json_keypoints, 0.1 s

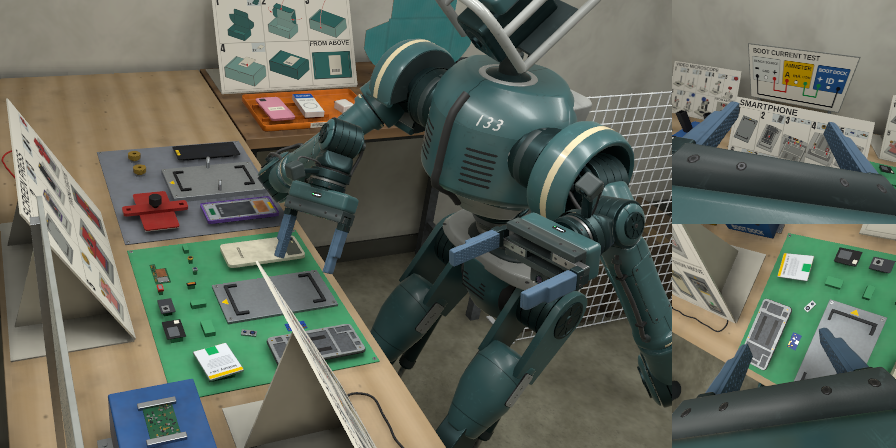R 415 -17 133, 46 29 -84, 38 -92 -11, 87. L 432 384 356, 99 -3 -11, -4 -99 -13, 110. Base. Camera 1058 868 862, -53 -67 -51, -82 57 10
{"right": {"points": [358.9, -52.3, 233.0, 394.4, 32.0, 138.6, 435.1, -66.3, 126.8]}, "left": {"points": [313.2, 386.6, 368.3, 429.9, 319.2, 347.0, 435.1, 447.9, 364.2]}, "base": [0.0, 0.0, 0.000]}

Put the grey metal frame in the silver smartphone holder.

{"right": {"points": [382.6, -1.3, 211.8, 413.2, 63.8, 101.9, 426.5, -42.1, 94.9]}, "left": {"points": [313.2, 386.7, 368.5, 429.8, 319.1, 347.2, 435.1, 447.9, 364.4]}}
